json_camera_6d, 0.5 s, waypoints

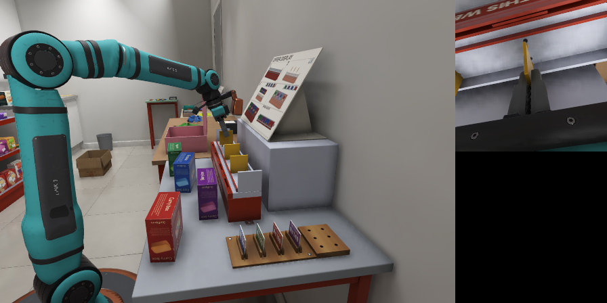R -7 -75 1067, 34 88 32, -15 -29 95, 3. Camera 399, -2 -96 -29
{"arm": {"position": [-0.007, -0.075, 1.067], "rotation": [-0.929, 0.368, -0.033, -0.148, -0.287, 0.946], "gripper": 0.003}}

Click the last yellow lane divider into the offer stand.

{"arm": {"position": [-0.004, -0.058, 1.072], "rotation": [-0.929, 0.368, -0.033, -0.148, -0.288, 0.946], "gripper": 0.000}}
